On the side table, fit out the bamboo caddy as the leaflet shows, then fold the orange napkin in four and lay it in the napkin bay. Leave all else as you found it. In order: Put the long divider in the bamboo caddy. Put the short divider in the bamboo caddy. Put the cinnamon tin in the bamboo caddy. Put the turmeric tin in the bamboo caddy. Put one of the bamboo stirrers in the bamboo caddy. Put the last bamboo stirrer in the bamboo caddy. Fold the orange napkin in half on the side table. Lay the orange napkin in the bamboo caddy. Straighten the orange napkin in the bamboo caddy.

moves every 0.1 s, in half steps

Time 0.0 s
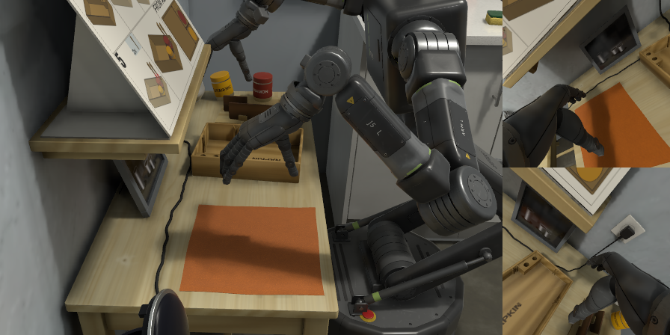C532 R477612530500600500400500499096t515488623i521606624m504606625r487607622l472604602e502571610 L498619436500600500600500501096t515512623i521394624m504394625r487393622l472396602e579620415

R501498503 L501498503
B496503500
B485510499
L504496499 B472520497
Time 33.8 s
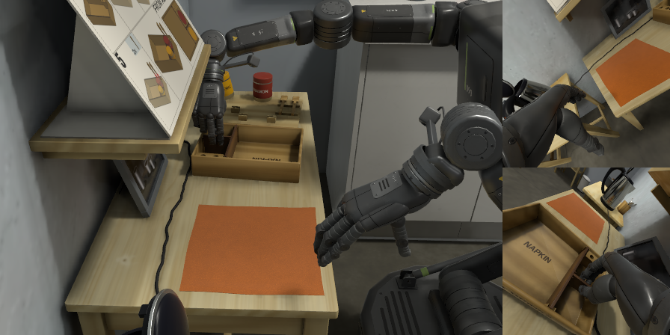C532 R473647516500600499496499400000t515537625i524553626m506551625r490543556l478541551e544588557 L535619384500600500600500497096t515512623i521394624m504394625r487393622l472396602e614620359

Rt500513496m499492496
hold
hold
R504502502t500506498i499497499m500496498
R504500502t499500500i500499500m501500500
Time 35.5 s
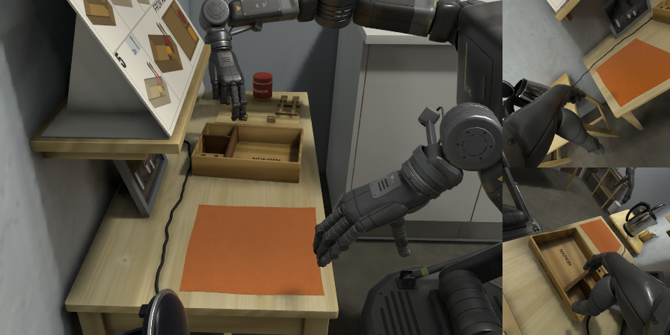C532 R484630527497600504536504407074t515502624i524590625m506590625r490541563l478540558e546578564 L534619384500600500600500497096t515512623i521394624m504394625r487393622l472396602e614620359

R543494541506456502500t500495500r500500502l501500501
R539492543506456500500r500500502l501500501
R535494544504456500500r500500502e505488510
R533494544504458502500e505486514
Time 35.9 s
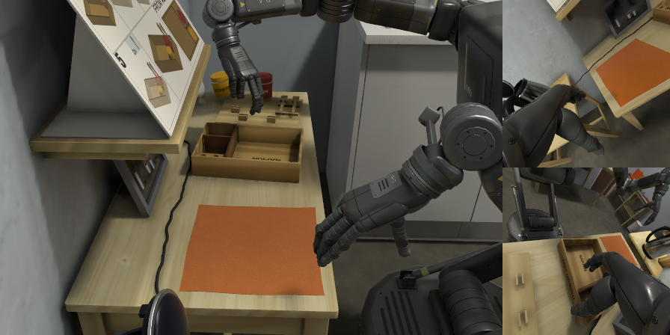C532 R490630534494600506561508421080t515500625i524594625m506594626r490541565l479539559e548576569 L534619384500600500600500497096t515512623i521394624m504394625r487393622l472396602e614620359

R529496546504458502500e507488514
R527494546504458502500
R523496546502456502500
R521496545502456502500
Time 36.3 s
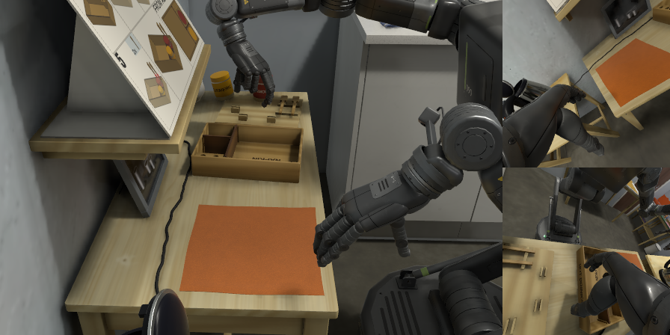C532 R494629542491599506578511439080t515500625i524594625m506594626r490541565l479539559e549573573 L534619384500600500600500497096t515512623i521394624m504394625r487393622l472396602e614620359

R519496547502456502500
R519496547502456502500
R519496547502456502500
R519496547502458502500
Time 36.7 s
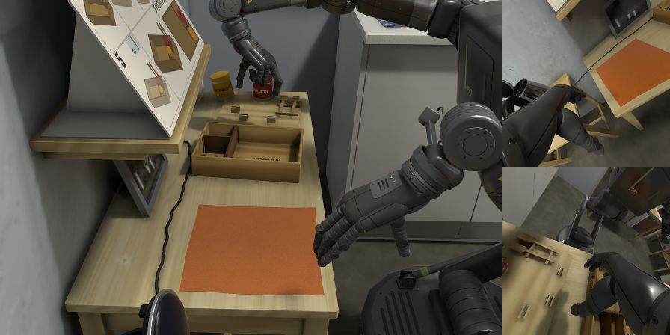C532 R497629551488599504592512464080t515500625i524594625m506594626r490541565l479539559e551572576 L534619384500600500600500497096t515512623i521394624m504394625r487393622l472396602e614620359

R519496547502458502500
R517496547500458502500
R517496547500456502500
R515496547502456502500
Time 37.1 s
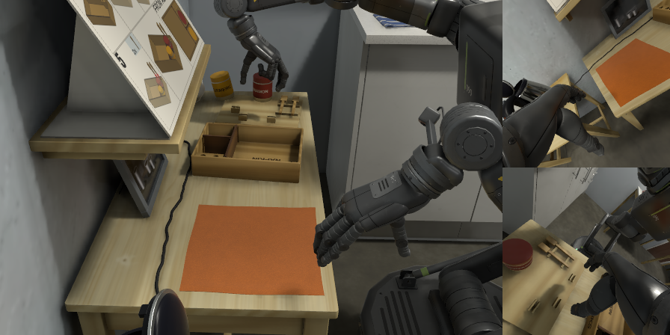C532 R501628560486599500599514495080t515500625i524594625m506594626r490541565l479539559e553570581 L534619384500600500600500497096t515512623i521394624m504394625r487393622l472396602e614620359

R515498549502456502500
R513500549502456500500
R509500549502456498500
R505500548504456496500
